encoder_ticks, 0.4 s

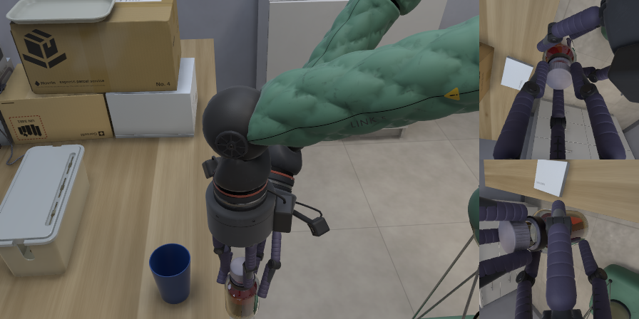R joints -8 48 30 65 62 25 -85, 676 108 175, 32 69 -65, 65 -66 -38, 59. L joints -7 50 16 51 -22 66 154, 683 121 232, -1 0 -100, -67 -74 1, 31. Torso joints 264. Camera 710 480 733, -5 -76 -65, -100 7 0
1952,2592,2390,2788,2755,2335,1081,59,1972,2620,2235,2631,1799,2804,3802,31,264

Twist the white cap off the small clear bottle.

1953,2590,2394,2788,2759,2335,1074,50,1969,2613,2230,2631,1801,2814,3802,0,264
